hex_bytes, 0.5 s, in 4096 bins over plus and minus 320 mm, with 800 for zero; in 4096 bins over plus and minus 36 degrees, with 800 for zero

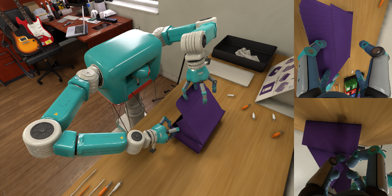R 93 584 340, 80 39 46, -23 -51 83, 6, tips 0 0 123, 19 0 91, 0 19 91, -19 0 91. L 195 437 416, 24 94 -24, 97 -23 8, 100, tips 0 57 123, 57 0 123, 0 -57 123, -57 0 123. Base. Camera 672, -4 73 68, 100 6 0

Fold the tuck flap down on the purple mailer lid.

832819883800800800F3480080080080080080080080080080080080087B78485785384481C340800800800800800800800800800800800800800800800
